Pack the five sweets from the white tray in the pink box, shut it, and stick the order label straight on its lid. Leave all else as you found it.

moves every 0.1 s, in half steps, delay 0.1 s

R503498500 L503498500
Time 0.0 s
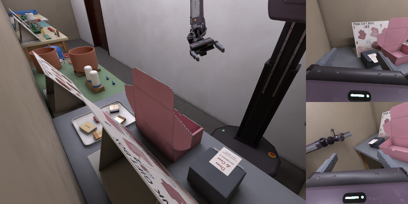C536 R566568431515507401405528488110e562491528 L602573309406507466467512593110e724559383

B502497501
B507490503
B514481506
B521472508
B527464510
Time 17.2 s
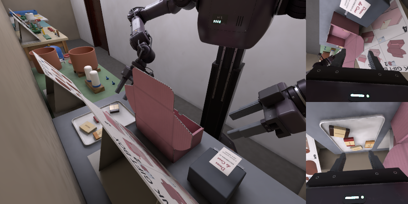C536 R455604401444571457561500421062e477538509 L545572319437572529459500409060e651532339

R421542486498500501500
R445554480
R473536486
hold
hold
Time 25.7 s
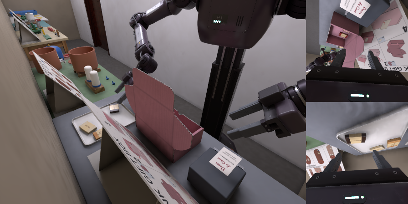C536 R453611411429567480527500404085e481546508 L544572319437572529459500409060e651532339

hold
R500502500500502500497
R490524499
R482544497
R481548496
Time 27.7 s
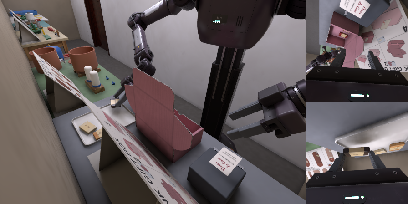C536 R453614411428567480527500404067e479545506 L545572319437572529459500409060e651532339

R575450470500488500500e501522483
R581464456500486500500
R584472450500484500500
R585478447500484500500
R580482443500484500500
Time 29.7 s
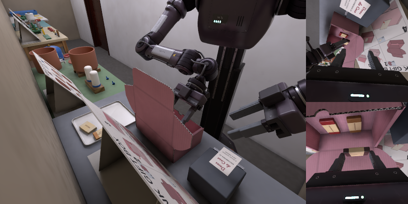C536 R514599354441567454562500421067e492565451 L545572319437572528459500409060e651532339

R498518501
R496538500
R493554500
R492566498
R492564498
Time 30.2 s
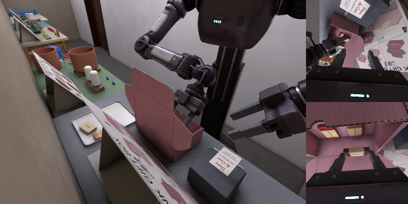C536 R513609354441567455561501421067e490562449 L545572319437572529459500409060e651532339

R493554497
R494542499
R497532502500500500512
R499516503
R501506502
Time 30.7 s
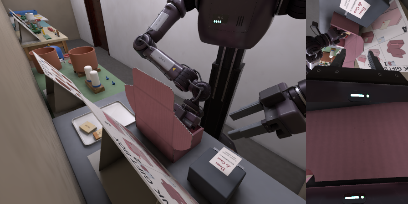C536 R511621353441567455561501421067e490560446 L545572319437572529459500409060e651532339

hold
hold
hold
hold
R500496504
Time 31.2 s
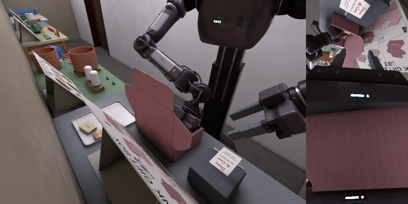C536 R511623352441567455561501421079e490561446 L545572319437572529459500409060e651532339

hold
hold
hold
R502480503
R504458507
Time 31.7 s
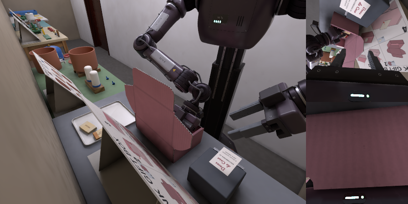C536 R511621353441567455561501421079e490561446 L545572319437572529459500409060e651532339

R505430508
R506410513500498500500
R491414531500490500500
R473430552500482500503
R455458568498472501500
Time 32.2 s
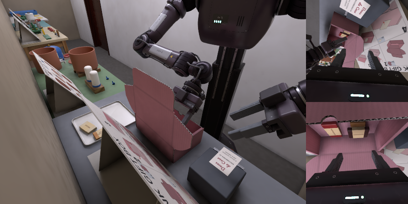C536 R510600359445567450567500426079e487563459 L545572319437572529459500409060e651532339

R444484577498466501500
R440496582500464500500e433416619
R443500583500464500504
R443500583502464499500
R443500583502464499500
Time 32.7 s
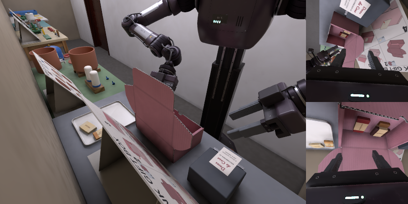C536 R494598381465567435588500453083e472538493 L545572319437572529459500409060e651532339

R444500584500464500500
R443498583498464501500
R443498571499464498500
R441500556499464498503
R438504534500464500500
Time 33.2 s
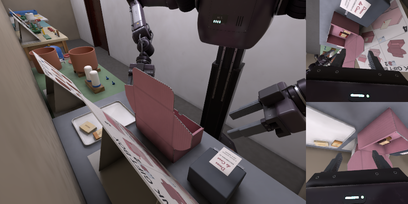C536 R478598401489567426599500486083e479514519 L545572320437572528459500409060e651532339

R438506510500464500500
R437508485500462500500
R434510466500462500500
R432514451502464499500
R434514442502464499500
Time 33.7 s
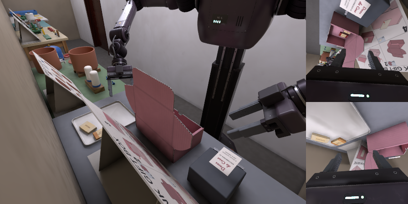C536 R459601396516567428598500521086e474521511 L545572319437572528459500409060e651532339

R434512440500464500500e467554394
R434512442500466500500e468532374
R441512447500470500500e474510363
R448510455500474500500e483494360
R457516458501478502500e498492357
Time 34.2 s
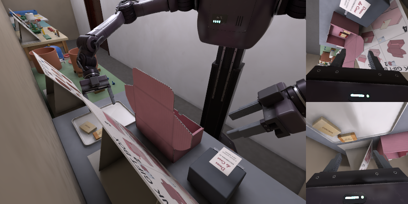C536 R442605381539566436586499551086e467528478 L544572319437572528459500409060e651532339

R477534455500484504500e514510371
R498546459499490503500
R504532481
R503510498
hold
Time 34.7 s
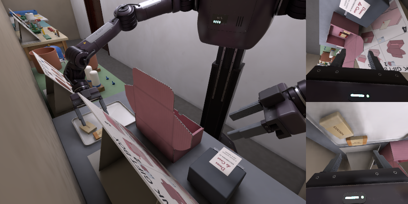C536 R439613372544567440581500559086e470531457 L545572319437572529459500409060e651532339

hold
hold
hold
R506500501
R508498502
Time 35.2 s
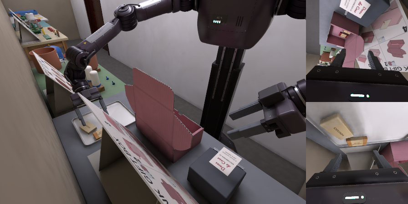C536 R440613372543567440581500558086e470531458 L545572319437572529459500409060e651532339

hold
hold
hold
R504502500
R513518487
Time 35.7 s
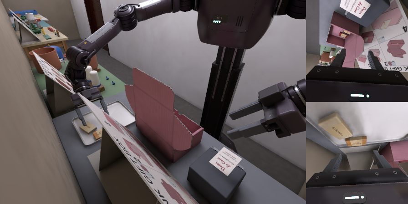C536 R440613372543567439581500558086e470531458 L545572319437572528459500409060e651532339

R523536476
R523540476
R517536482
R513528490501500502500
R510520496501500502474
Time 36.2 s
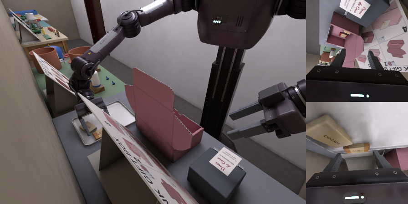C536 R444624366544567440581500559086e474538449 L545572319437572529459500409060e651532339

R506510501
R505506504
hold
R504498502
hold
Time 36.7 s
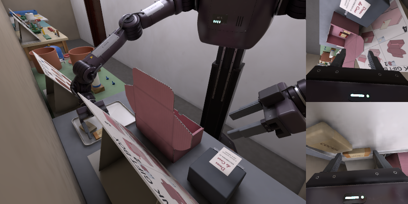C536 R444626366543567440581500558082e476539448 L545572319437572528459500409060e651532339

hold
hold
hold
R505496504500500500492
R503494505
R501482506
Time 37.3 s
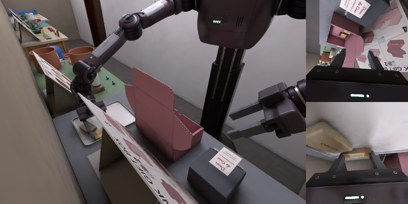C536 R444625366543567440581500559067e475539448 L545572319437572529459500409060e651532339

R501464509
R494438520
R488420533499502498500
R504430545499512498500
R525448551499520498500e481502625
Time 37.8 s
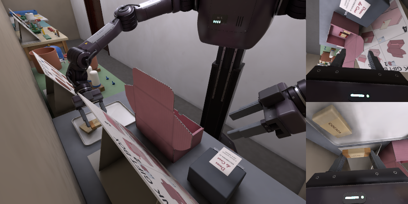C536 R442612371542567439583500557067e470531458 L545572319437572529459500409060e651532339

R534460554500526500500e499518630
R543472554500530500500e513514626
R549480552498532501500
R553482552498534501500
R556482552499536498500
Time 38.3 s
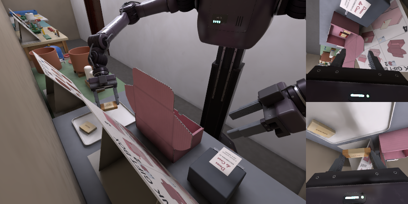C536 R454603387520568429596501528067e472529501 L545572319437572529459500409060e651532339

R557484554499536498500
R557486554497534499500
R556486552498534501500
R554486542500534500500
R552488527499536498500
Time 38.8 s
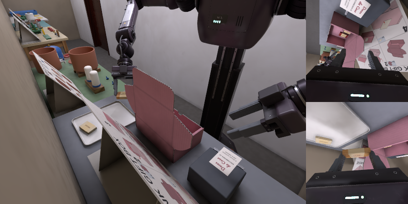C536 R469599401495567426600501493067e478514518 L545572319437572529459500409060e651532339

R551494510500536500500
R551494494500534500500
R552496477500536500500
R550498459500536500500
R549500446501536502500
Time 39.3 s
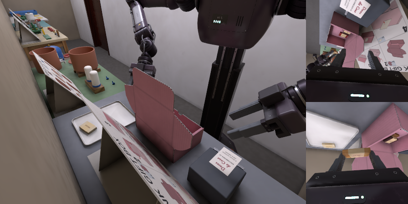C536 R483598397470567432591500459067e476524513 L545572319437572528459500409060e651532339

R547502435501536502500
R548502433500536500500
R548500433498536501500
R549500434499536503500
R551502435501536502500
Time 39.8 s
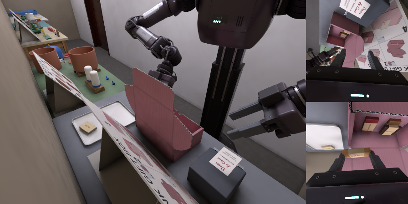C536 R495599378448567446572500431067e477553484 L545572319437572528459500409060e651532339

R543502447500530500500
R523500476
hold
R499498506
hold
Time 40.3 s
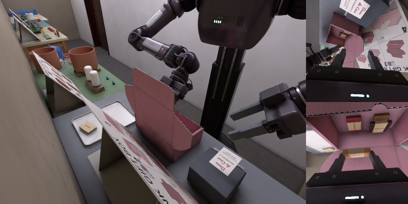C536 R501599371442567454562500422067e481559470 L545572319437572529459500409060e651532339

R498508501
R497524499500502500500
R493542497
R490560495
R486566497
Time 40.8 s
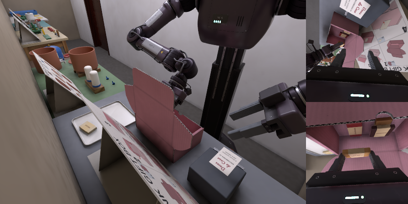C536 R500607370441567454562500421067e480558468 L545572319437572529459500409060e651532339

R489562497
R492552498
R494538499
R498524501500500500512
R501512502
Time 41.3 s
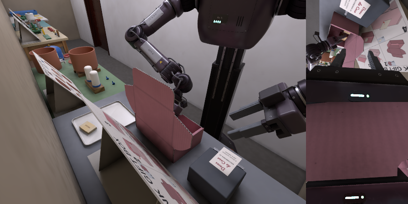C536 R497621368441567454561500421067e479555462 L545572319437572529459500409060e651532339

hold
hold
hold
hold
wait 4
R498498504
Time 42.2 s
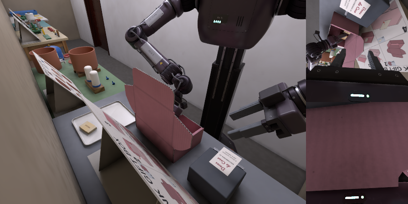C536 R497622368441567455562500421079e479555462 L545572319437572529459500409060e651532339

R496498505
hold
hold
hold
R502480503
R506458506
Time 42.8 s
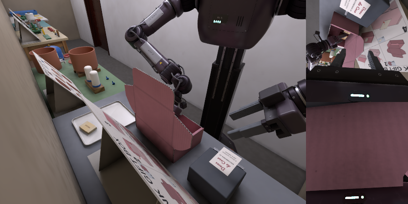C536 R497622369441567455562500421079e479554463 L545572319437572529459500409060e651532339

R512432511
R512412519
R497414537500492500500
R478430556500484500503
R458458573498478501500
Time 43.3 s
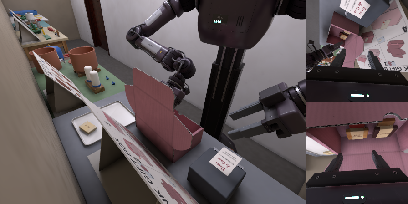C536 R498602374444567452565500424079e478556479 L545572319437572529459500409060e651532339

R447484582498472501505e465406618
R442496585498470501500e469372613
R442500585498470501500
R438502579498472501500
R429500568498476501500
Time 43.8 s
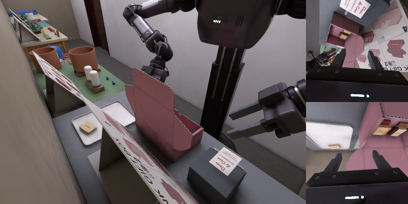C536 R483598397458566438583500444084e475525511 L545572319437572529459500409060e651532339

R417504540498482501500
R405510510498490501503
R402514479499500498500
R406516459500508500500
R410516450500512500500
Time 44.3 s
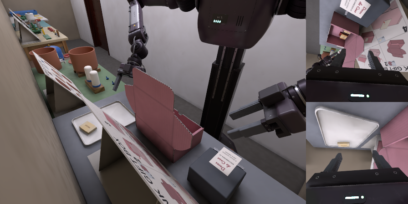C536 R458601400464565433588500452084e476520514 L545572319437572528459500409060e651532339

R413514448498512501500
R413514448498510501500
R417520450500510500500
R435538453501508502500e488546435
R457550458
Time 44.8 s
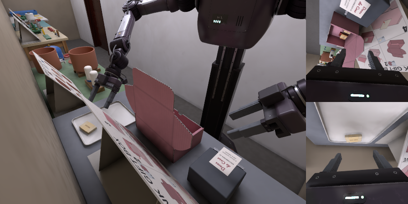C536 R433607386457565437583500444087e472533499 L545572319437572528459500409060e651532339

R480534475498502501500
R497512495
hold
hold
hold
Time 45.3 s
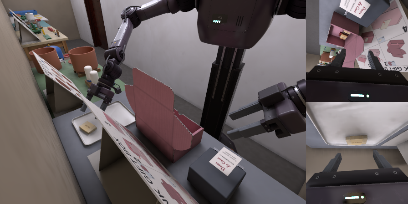C536 R429613382456564437582500443087e472536495 L545572319437572528459500409060e651531339

hold
R502500499
R503498498
hold
hold
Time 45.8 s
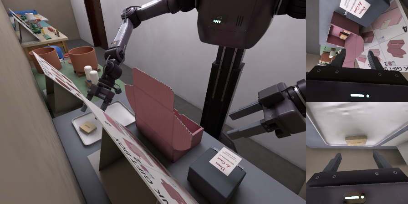C536 R429613381456564437582500443087e472537495 L545572319437572529459500409060e651532339

hold
R491518489500502500500
R482538476501504502500
R485544476
R489536483500502500500
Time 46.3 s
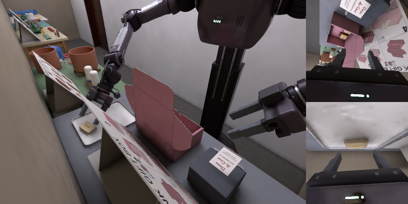C536 R426620377455564438581500441087e472542489 L545572319437572528459500409060e651532339

R493528493
R498520497500502500473
R499510498
R500504500
hold
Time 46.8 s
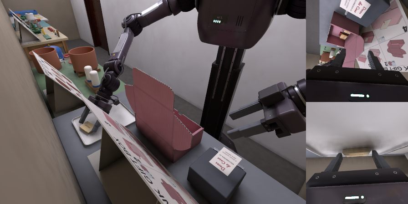C536 R425625375454564439580500440068e473545485 L545572319437572528459500409060e651532339

R503500501
hold
R503500501500500500492
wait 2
R505484504
R508462509
R513432520
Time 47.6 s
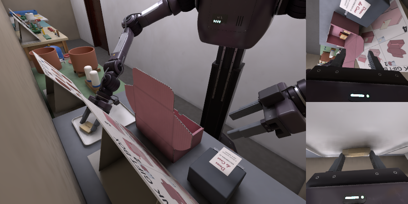C536 R426623376454565439580500440067e472543487 L545572319437572529459500409060e651532339

R527416532e490454544
R547424546500502500500e495450553
R566440553500504500500
R580462556500506500500
R587476557500508500500
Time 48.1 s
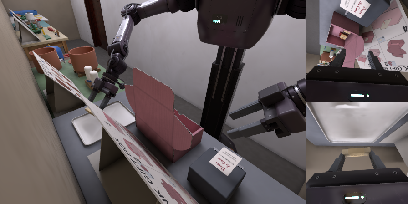C536 R436606385453565440579500439067e472532500 L545572319437572529459500409060e651531339

R590480557500510500500
R590480557498508501500
R593482555498508501500
R595484547500510500500
R597486520500510500500
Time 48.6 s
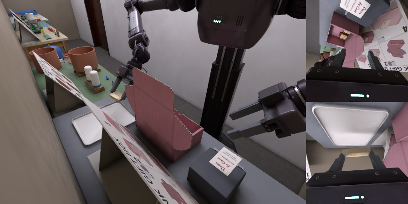C536 R463600402448564444573500432067e476524512 L545572319437572529459500409060e651532339

R598490491500508500500
R590494458500508500500e487578430
R578498433500508500500
R570500419500506500500
R566502417500504500500
